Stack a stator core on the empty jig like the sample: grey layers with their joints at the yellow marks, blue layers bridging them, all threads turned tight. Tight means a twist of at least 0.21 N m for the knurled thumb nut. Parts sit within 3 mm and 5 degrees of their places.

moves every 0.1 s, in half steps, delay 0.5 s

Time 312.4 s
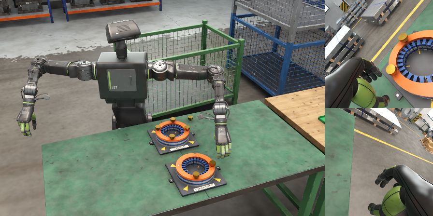C531 R326761611500600500487500401045t515517625i523577625m506577625r490541566l479539560e311711707 L577773589500600500491500600046t515483624i521423626m504423625r487422622l473420610e577710690

B502490569
B502491563
B501492555
B501494545
B501496533
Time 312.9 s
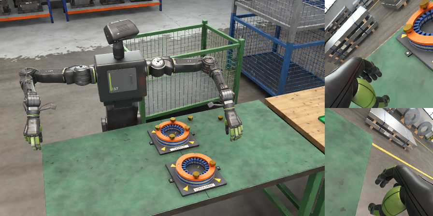C531 R346761584500600500511500401045t515517625i523577625m506577625r490541566l479539560e309711676 L595773624500600500467500594046t515483624i521423626m504423625r487422622l473420610e572710719

B500497521
hold
hold
hold
hold
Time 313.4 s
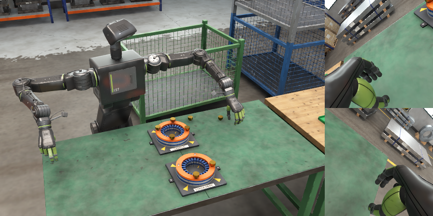C531 R372761562500600500535500406045t515517625i523577625m506577625r490541566l479539560e314711642 L605773661501600500445500584046t515483624i521423626m504423625r487422622l473420610e558710749

hold
L493508523500492500500
L485516548500484500500
L480524572500476500500
L475532587499470502500
